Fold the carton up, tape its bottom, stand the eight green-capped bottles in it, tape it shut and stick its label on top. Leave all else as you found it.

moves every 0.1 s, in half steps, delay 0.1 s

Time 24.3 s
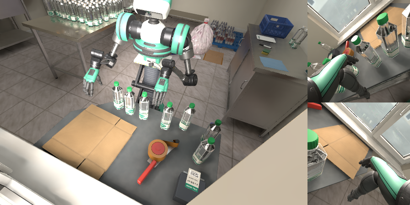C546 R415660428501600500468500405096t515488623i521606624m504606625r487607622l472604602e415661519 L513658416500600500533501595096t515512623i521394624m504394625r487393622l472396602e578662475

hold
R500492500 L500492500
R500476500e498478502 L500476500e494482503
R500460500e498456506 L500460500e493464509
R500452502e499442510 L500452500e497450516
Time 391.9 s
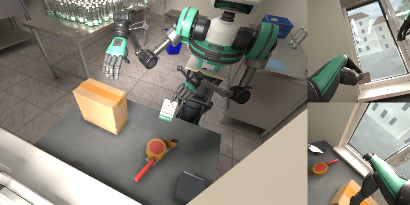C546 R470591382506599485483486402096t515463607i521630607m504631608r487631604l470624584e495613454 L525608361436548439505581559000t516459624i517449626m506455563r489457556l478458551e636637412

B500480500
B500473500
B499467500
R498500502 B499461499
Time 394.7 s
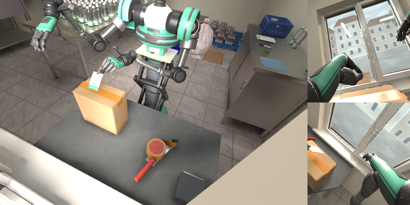C546 R380591424506599485483486403096t515463607i521630607m504631608r487631604l470624584e405613496 L435608403436548440505581559000t516459624i517449626m506455563r489457556l478458551e546637453

hold
hold
hold
L502502498
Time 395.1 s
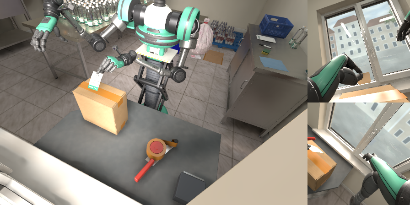C546 R379591424506599484482486403096t515463607i521630607m504631608r487631604l470624584e405613496 L434608403436548440505581559000t516459624i517449626m506455563r489457556l478458551e546637453

L504520494502500498500
L507542489504500498500
L509554485506500497500
L509552485508500495500
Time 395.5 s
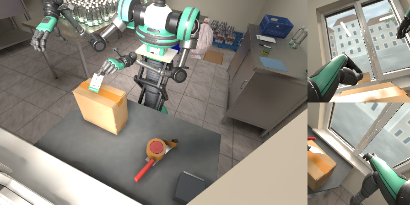C546 R379591424506599484482486403096t515463607i521630607m504631608r487631604l470624584e405613496 L435611402436549441506580560000t516459624i517449626m506455563r489457556l478458551e548637454

L509542493517500491500
L504536498525498488500e496500500
L502530502531498487500e491492483
L500528504531500485500e492486471
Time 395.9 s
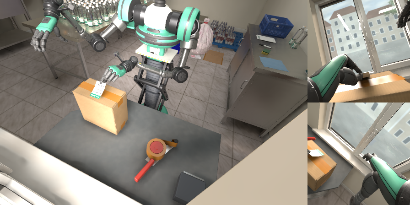C546 R379591424506599485483486403096t515463607i521630607m504631608r487631604l470624584e405613496 L437621400439559446510573568000t516459624i517449626m506455563r489457556l478458551e549638455

L502524502529500484500e492488477
L502520502523500488500e491494489
L502518502508500497500
L502520504494500501500
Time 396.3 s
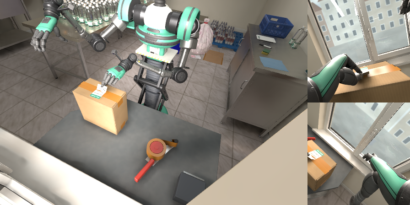C546 R379591424506599484482486403096t515463607i521630607m504631608r487631604l470624584e405613496 L437627401446574460516556581000t516460624i517449626m506455563r489457556l478458551e548636451

L502518502492500503500
hold
hold
Lt502492498i501509497
